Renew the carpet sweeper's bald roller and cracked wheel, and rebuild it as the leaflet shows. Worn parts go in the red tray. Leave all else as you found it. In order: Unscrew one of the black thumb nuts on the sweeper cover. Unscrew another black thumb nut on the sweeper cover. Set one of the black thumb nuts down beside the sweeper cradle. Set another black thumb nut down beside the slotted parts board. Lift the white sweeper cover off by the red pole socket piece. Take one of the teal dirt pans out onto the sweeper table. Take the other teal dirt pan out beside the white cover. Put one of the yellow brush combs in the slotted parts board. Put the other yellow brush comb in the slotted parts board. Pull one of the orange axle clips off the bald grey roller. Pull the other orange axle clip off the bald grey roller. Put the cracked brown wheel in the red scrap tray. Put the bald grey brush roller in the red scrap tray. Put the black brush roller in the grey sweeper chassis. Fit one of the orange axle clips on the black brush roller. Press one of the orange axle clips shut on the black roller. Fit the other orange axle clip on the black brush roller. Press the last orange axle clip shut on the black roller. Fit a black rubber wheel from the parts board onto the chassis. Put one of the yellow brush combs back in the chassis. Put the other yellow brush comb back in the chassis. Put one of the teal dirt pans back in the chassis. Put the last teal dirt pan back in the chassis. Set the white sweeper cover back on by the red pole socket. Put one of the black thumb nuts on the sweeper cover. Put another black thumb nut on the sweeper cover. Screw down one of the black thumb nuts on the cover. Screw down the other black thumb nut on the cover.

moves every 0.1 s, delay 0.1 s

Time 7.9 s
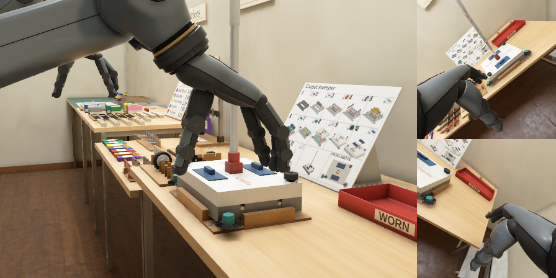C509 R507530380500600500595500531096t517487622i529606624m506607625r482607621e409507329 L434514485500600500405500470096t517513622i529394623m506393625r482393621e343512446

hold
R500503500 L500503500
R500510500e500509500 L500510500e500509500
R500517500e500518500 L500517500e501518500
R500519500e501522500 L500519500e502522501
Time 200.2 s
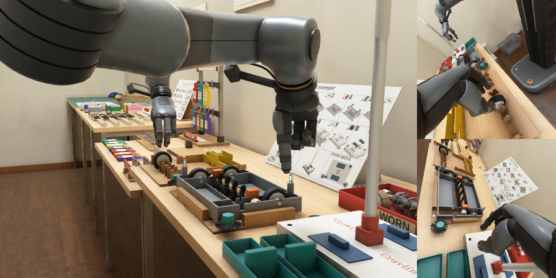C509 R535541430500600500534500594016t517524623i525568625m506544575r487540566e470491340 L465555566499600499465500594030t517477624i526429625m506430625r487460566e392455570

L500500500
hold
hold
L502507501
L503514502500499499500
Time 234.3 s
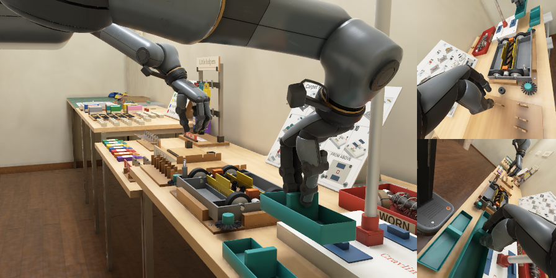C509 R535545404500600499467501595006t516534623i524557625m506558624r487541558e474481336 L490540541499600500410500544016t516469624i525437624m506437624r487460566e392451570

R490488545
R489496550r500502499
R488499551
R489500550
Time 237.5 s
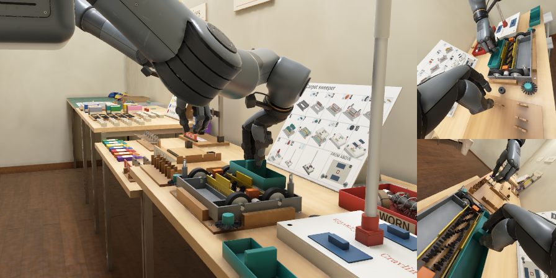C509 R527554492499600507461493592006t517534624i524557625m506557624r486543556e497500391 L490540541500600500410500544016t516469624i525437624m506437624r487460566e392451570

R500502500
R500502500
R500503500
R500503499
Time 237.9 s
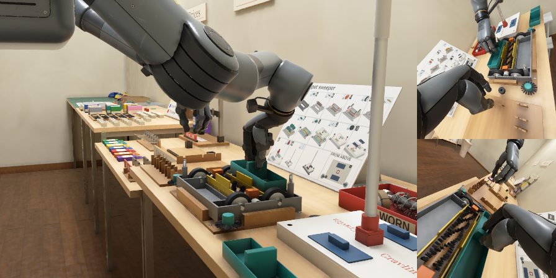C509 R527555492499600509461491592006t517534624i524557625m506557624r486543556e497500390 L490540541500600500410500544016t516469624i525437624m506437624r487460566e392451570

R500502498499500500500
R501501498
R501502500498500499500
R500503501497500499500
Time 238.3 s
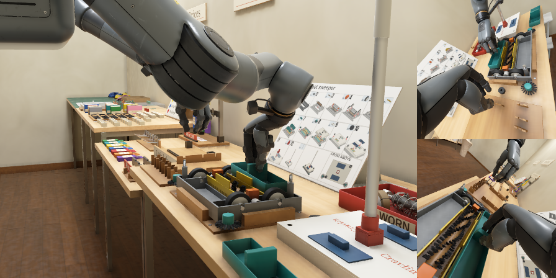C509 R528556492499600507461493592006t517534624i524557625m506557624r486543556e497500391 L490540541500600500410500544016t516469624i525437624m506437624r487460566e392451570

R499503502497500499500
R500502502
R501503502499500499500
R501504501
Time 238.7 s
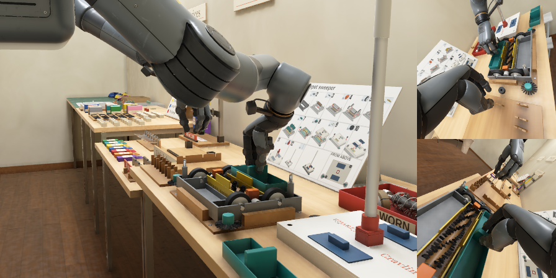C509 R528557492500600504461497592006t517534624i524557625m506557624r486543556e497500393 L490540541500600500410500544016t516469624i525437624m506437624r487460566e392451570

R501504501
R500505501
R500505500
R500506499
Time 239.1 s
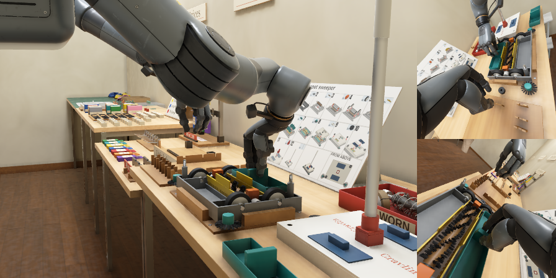C509 R528559493501600504461497592006t517534624i524557625m506557624r486543556e497500393 L490540541500600500410500544016t516470624i525437624m506437624r487460566e392451570

R499506499
R499505500 L500500500
R500504500
R500504500t503522492i499488496
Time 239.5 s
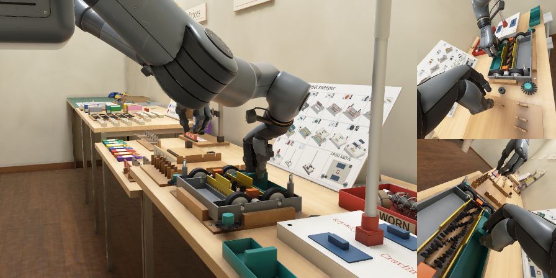C509 R528562493501600504461497592006t517534624i524557625m506557624r486543556e497501394 L490541541499600500410500544016t516469624i525437624m506437624r487460566e392451570

R499504500
hold
hold
R500501499t502515495i499492497m500494497
Rt501505499i500497499m500498499
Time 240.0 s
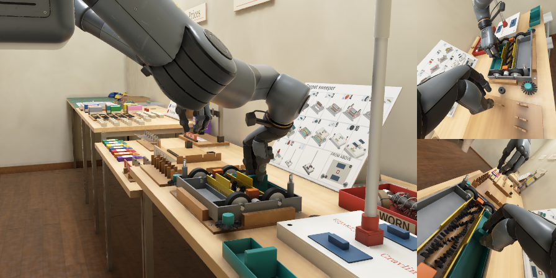C509 R528563493501600504461497592008t517534624i524558625m506558624r486543556e496501394 L490540541500600500410500544016t516469624i525437624m506437624r487460566e392451570

Rt500499500i500501500m500501500
Rt500499500i500501500m500501500
Rt500498500i500502500m500502500
R500500500t500498500i500502500m500502500
R500495500t500494500i501508500m500506500r500499502
R500488500t500494500m500507500r500498506
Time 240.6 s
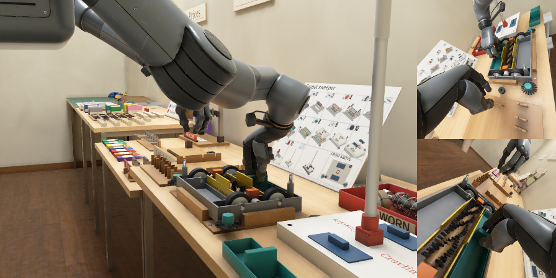C509 R528563493501600504461497592012t517532624i525560625m506560624r486543556e496501394 L490541541500600500410500544016t516469624i525437624m506437624r487460566e392451570

R500479500t500496500i501506499r500497506
R500473498t500500499i500500499m500501500r500498507
R499470486t500499500i500501500m500501500r500499505
R497471472t500499500m500501500
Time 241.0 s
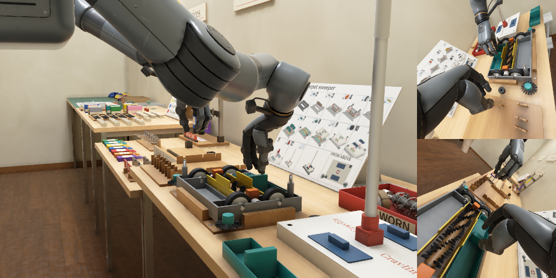C509 R528555492501600504461497592023t517527624i525567625m506566624r487540563e498500392 L490541541500600500410500544016t516469624i525437624m506437624r487460566e392451570

R495482458499500501500i500501500
R494494450r500500501
R494501447
R494502447499500500500
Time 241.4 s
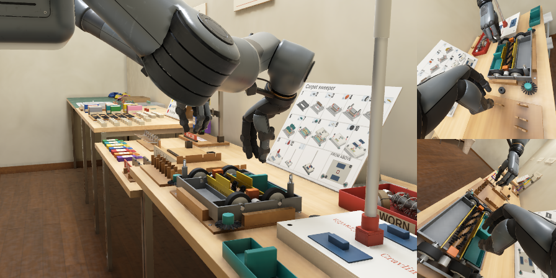C509 R526547473501600503461497592025t517526624i525567625m506567625r487540566e494498371 L490540541500600500410500544016t516470624i525437624m506437624r487460566e392451570

R494501448
R494501449499500501500
R494501448
R495501447499500501500
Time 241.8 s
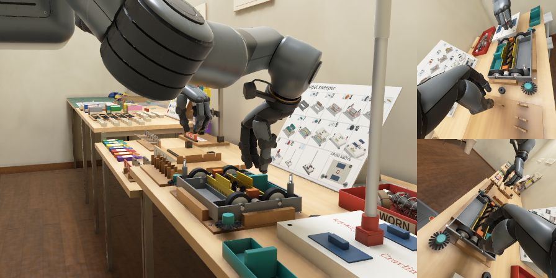C509 R524547453501600503461498592025t517526624i525568625m506567625r487540567e487494357 L490541541500600500410500544016t516469624i525437624m506437624r487460566e392451570

R495501447
R494501448498500500500
R494501449
R494501448
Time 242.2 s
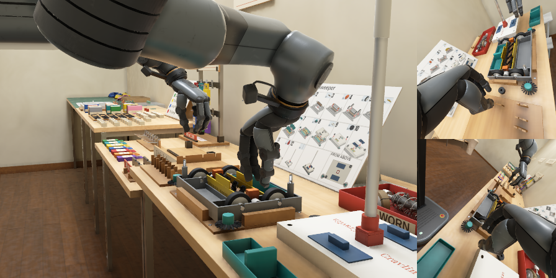C509 R522548427501600501461499592025t517526624i525568625m506567625r487540567e475483338 L490540541500600500410500544016t516469624i525437624m506437624r487460566e392451570

R494502448499501501500
R495504450
R496513459
R497522470
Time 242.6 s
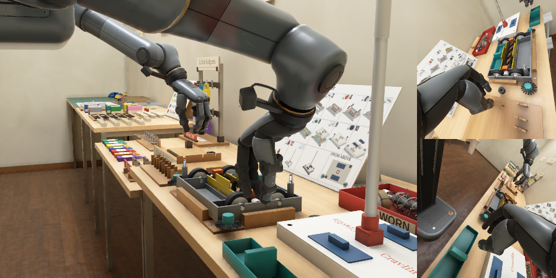C509 R520548407500600501462500593025t517526624i525568625m506567625r487540567e468476331 L490540541500600500410500544016t516470624i525437624m506437624r487460566e392451570

R499525483
R499523494
R500514499
R500506500
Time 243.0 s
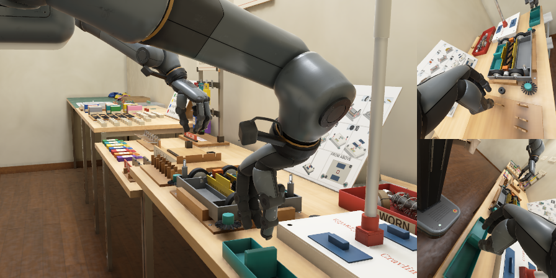C509 R519559399500600501462499593025t517526624i525568625m506567625r487540567e465478330 L490540541500600500410500544016t516470624i525437624m506437624r487460566e392451570

R500502500499500500500
hold
hold
hold
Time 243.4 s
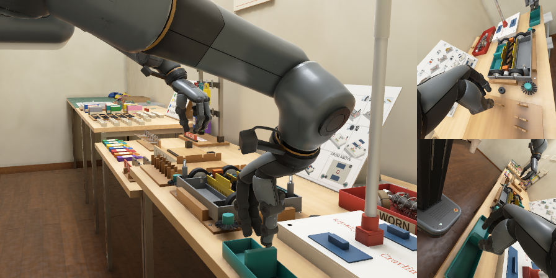C509 R519560399500600500462500593025t517526624i525568625m506567625r487540567e465478331 L490541541500600500410500544016t516469624i525437624m506437624r487460566e392451570

hold
R501506499500501500500
R501513498500502500500
R501515499
R501513500t500503500i500497500m500497500
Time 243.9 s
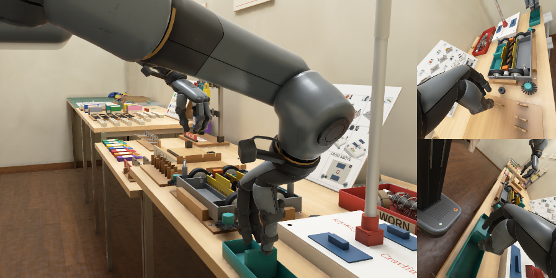C509 R519564398500600500464500593025t517526624i525568625m506567625r487540567e465480331 L490540541500600500410500544016t516469624i525437624m506437624r487460566e392451570

R500510501t500505500i500495500m500495500
R500506500t500505500m500495500
R500503500t500505500i500495500m500495500
R500502500t500505500i500495500m500495500
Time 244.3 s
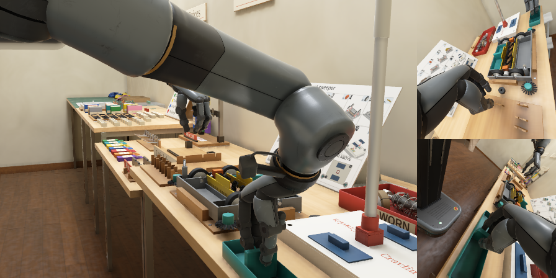C509 R519568399500600500464500593015t517531624i525562625m506562625r487540567e465482333 L490541541500600500410500544016t516469624i525437624m506437624r487460566e392451570

Rt500505500i500495500m500495500
Rt500505500i500495500m500495500
Rt501504499i500498499m500498499
Rt501512496i500495498m500496497r500501498
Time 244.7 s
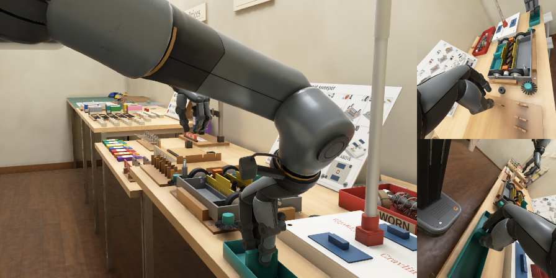C509 R519568399500600500464500593009t516533624i525559625m506558625r487540567e465482333 L490540541500600500410500544016t516469624i525437624m506437624r487460566e392451570

Rt502519492i499492496m500492495r500500497
Rt502521492i499490496m500491495
Ri499489496m500490496r500500497
Rr500500497
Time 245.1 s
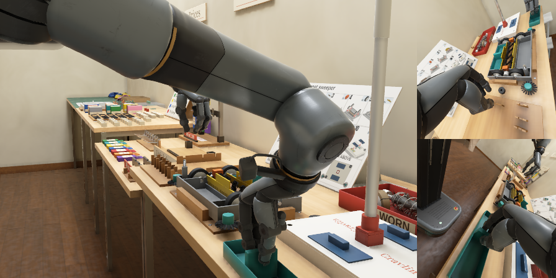C509 R520568399500600500464500593007t516535623i525559624m506558624r487540563e465483333 L490540541500600500410500544016t516470624i525437624m506437624r487460566e392451570

Rr500500497
Rr500500497
hold
R499499500r500501497
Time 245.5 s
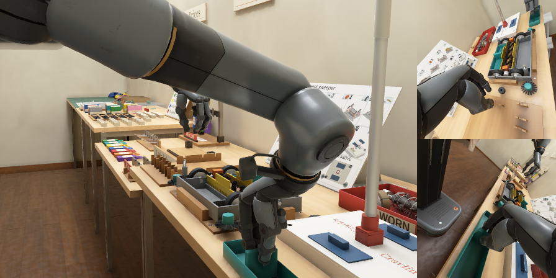C509 R519568399500600500464500593006t516535623i525559624m506558624r487540560e465483333 L490540541500600500410500544016t516469624i525437624m506437624r487460566e392451570

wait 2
R500500500t503520493r500501499
hold
R500496500
R500487500
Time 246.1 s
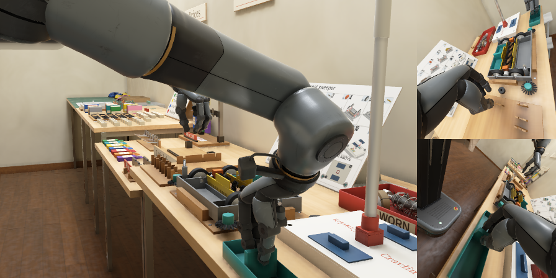C509 R519568399500600500464500593006t516535623i525559624m506558624r487542557e465482333 L490540541500600500410500544016t516469624i525437624m506437624r487460566e392451570

R500477500
R500469500
R500461501e501475490
R499453502
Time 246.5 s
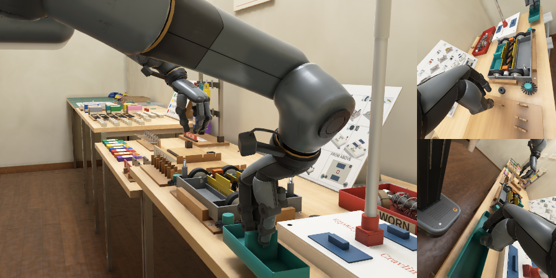C509 R519557399500600500464500593006t516535623i525559624m506558624r487542557e465474329 L490541541499600500410500544016t516469624i525437624m506437624r487460566e392451570

R497457513
R493471531
R491485545
R489495551500499500500
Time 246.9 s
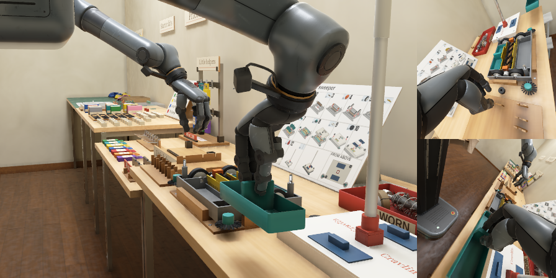C509 R517541407500600499464501593006t516535623i525559624m506558624r487542557e468471329 L490540541500600500410500544016t516469624i525437624m506437624r487460566e392451570

R489499553
R488500553
R488500553501499500500
R488500553
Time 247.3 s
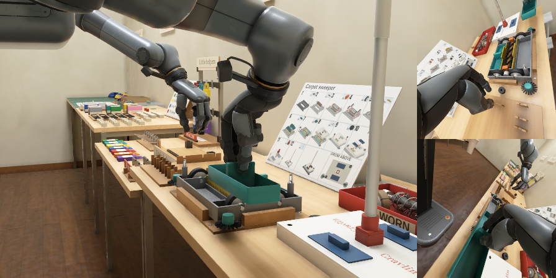C509 R512541430500600499463501593006t516535623i525559624m506558624r487542557e477482338 L490541541499600500410500544016t516469624i525437624m506437624r487460566e392451570

R488500554
R488500554
R488499553500499500500
R488499553
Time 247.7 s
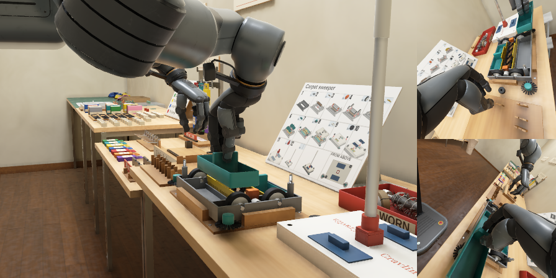C509 R507541451500600499462501593006t516535623i525559624m506558624r487542557e483491349 L490540541499600500410500544016t516469624i525437624m506437624r487460566e392451570

R488501551
R488503551501499500500
R491509541
R494519526
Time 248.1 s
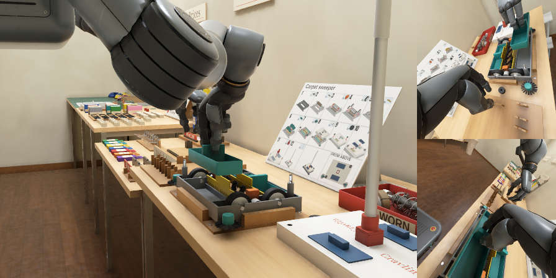C509 R501541474499600499460501592006t516535623i525559624m506558624r487542557e491499368 L490540541499600500410500544016t516469624i525437624m506437624r487460566e392451570

R497525512
R499524503
R500518499
R500510499
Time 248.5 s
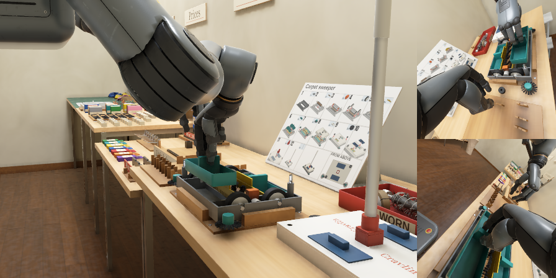C509 R499551481499600499460501592006t516535623i525559624m506558624r487542557e490503375 L490540541500600500410500544016t516470624i525437624m506437624r487460566e392451570

hold
R500501500
hold
hold
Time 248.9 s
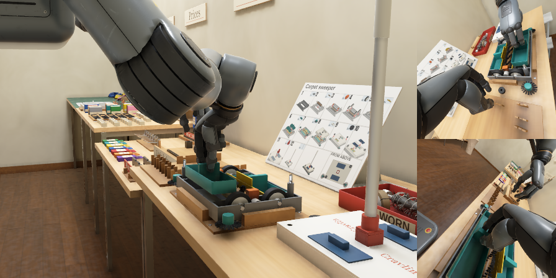C509 R500553481499600499460500592006t516535623i525559624m506558624r487542557e489503374 L490541541500600500410500544016t516469624i525437624m506437624r487460566e392451570

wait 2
R500501500501500500500
R500503501504499501500
R500504502507499501500
R500503501506499501500
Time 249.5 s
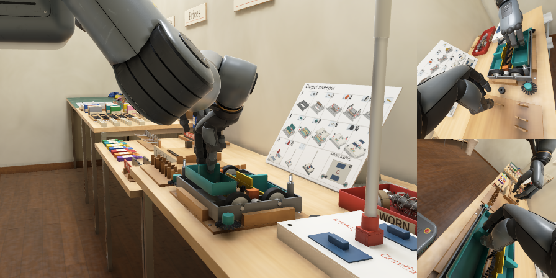C509 R500554482499600503459496591006t516535623i525559624m506558624r487542557e488504373 L490541542500600500410500544016t516469624i525437624m506437624r487460566e392451570

R500502500
R500502501
R499503501
R500503500
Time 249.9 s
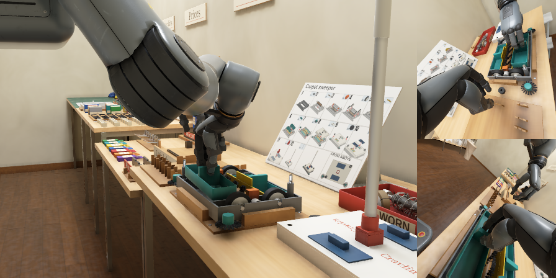C509 R499555482498600507459493591006t516535623i525559624m506558624r487542557e487504373 L490540541500600500410500544016t516469624i525437624m506437624r487460566e392451570

R500503499
R500502498
R500501498499500500500
R501502499498500500500
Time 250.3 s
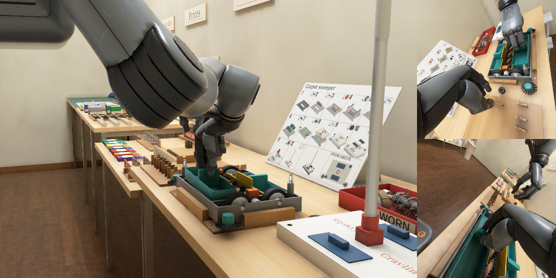C509 R500557481498600507459493591006t516535623i525559624m506558624r487542557e487504373 L490541541500600500410500544016t516469624i525437624m506437624r487460566e392451570

R500503501497500499500
R499503502
R498503501498500499500
R498503500
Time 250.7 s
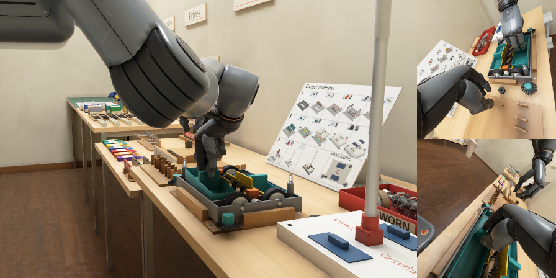C509 R500558482499600504459496591006t516535623i525558624m506558624r487542557e488504374 L490541542500600500410500544016t516469624i525437624m506437624r487460566e392451570

R497505500
R500500500500500500500
hold
hold
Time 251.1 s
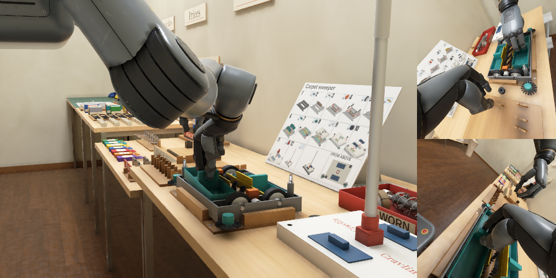C509 R499557482499600503459497591006t516535624i525558624m506557624r487542557e488504374 L490540541500600500410500544016t516469624i525437624m506437624r487460566e392451570

hold
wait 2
R500496500
R500492500
R500492500
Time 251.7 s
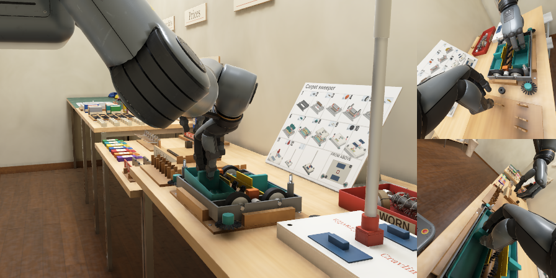C509 R499557482499600503459497591006t516535624i525558624m506558624r487542557e488504374 L490541541500600500410500544016t516469624i525437624m506437624r487460566e392451570

R500496500
R500498500
hold
hold
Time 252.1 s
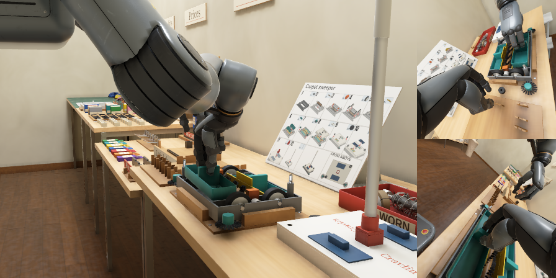C509 R499555482499600503459497591006t516535624i525558624m506558624r487542557e488504374 L490540541500600500410500544016t516469624i525437624m506437624r487460566e392451570

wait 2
R500499499
R501497498499500501500
R501496497
R501498498
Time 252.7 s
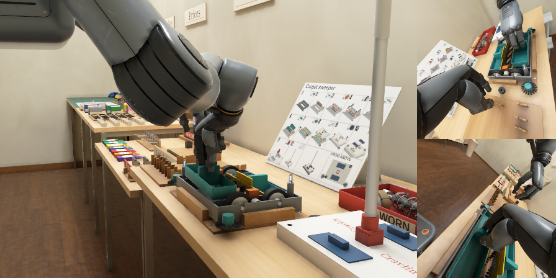C509 R500554481499600502459497591006t516535624i525558624m506558624r487542557e489503374 L490540541500600500410500544016t516469624i525437624m506437624r487460566e392451570

hold
R500502500
R500504500
R500504499
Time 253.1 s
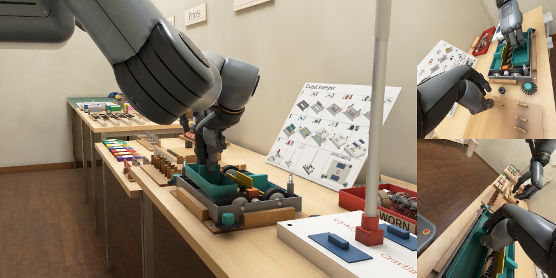C509 R500555481498600502459497591006t516535624i525558624m506558624r487542557e489503374 L490540541500600500410500544016t516469624i525437624m506437624r487460566e392451570

hold
R501502499499500500500
R500502499498500500500
R499502500498500499500
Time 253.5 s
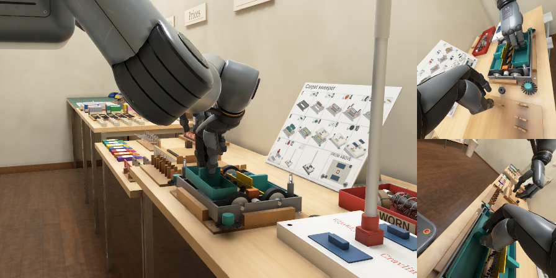C509 R500556481498600501459498591006t516535624i525558624m506558624r487542557e489503374 L490540541500600500410500544016t516469624i525437624m506437624r487460566e392451570

R499503501498500499500
R499503501498500499500
R499503501
R498503500499500499500
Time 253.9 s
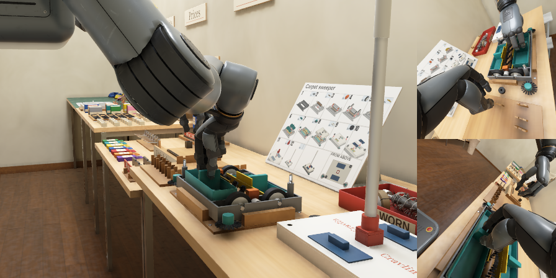C509 R500557481500600498459501591006t516535624i525558624m506558624r487542557e489504375 L490541541500600500410500544016t516469624i525437624m506437624r487460566e392451570

R497504500
R498505500
R500506500
R500505500
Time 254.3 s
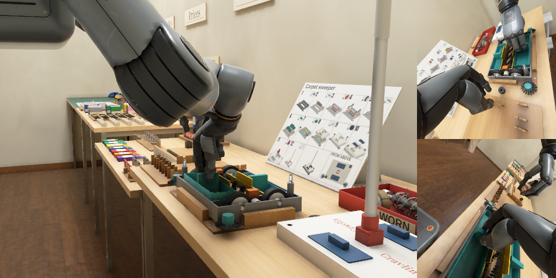C509 R499559481501600498459502591006t516535624i525558624m506558624r487542557e488504376 L490540541500600500410500544016t516469624i525437624m506437624r487460566e392451570

R500505500
R501505500
R501505500
R500504500
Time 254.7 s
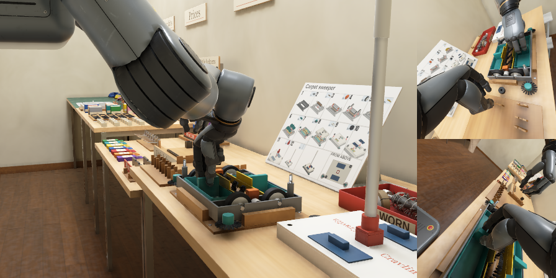C509 R499562481501600498459502591006t516535624i525558624m506558624r487542557e488505376 L490541541500600500410500544016t516469624i525437624m506437624r487460566e392451570

R500504500
hold
R500501499
hold
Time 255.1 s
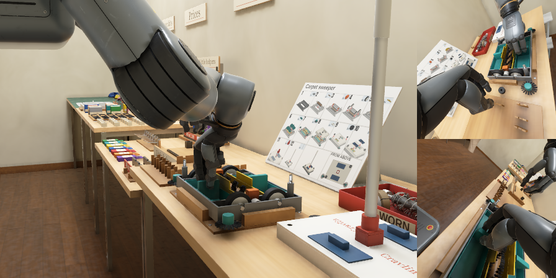C509 R499563481501600498459502591006t516535624i525558624m506558624r487542557e488505376 L490540541500600500410500544016t516469624i525437624m506437624r487460566e392451570

hold
Rt503517494i499493498m500493497r500501499
Rt501507498i500497499m500497499r500501500
Rt500499500i500501500m500501500r500499500
Rt500499500m500501500r500499501
Rt500498500i500502500m500502500
R500500500t500498500i500502500m500502500
R500495500t500495500i500505500m500505500r500500501
R500488500t500494500i501506500m500507500r500499504
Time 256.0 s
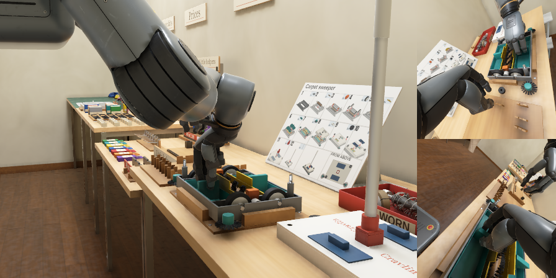C509 R499563481500600498459502591013t516532624i525561625m506561625r487542557e488505376 L490541541500600500410500544016t516469624i525437624m506437624r487460566e392451570

R500478500r500499505
R501470498t500499500i500501500m500502500r500499506
R507468486500502500500t500495500i500505500m500505500r500499505
R513472472500505501500t500490500i501510500m500510500r500500504
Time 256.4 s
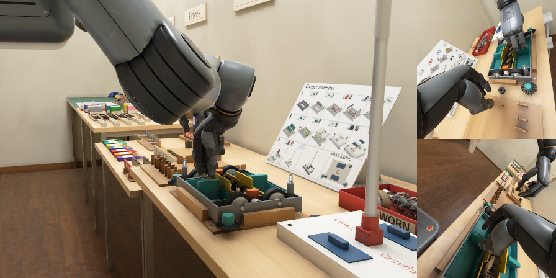C509 R500552480501600498459502591023t516527624i525566625m506567625r487540563e490502372 L490541542500600500410500544016t516469624i525437624m506437624r487460566e392451570

R518482459500508501500t500485500i501516500m500515500
R521492452500509500500m500512500
R522497450501510500500
R522497451501510500500
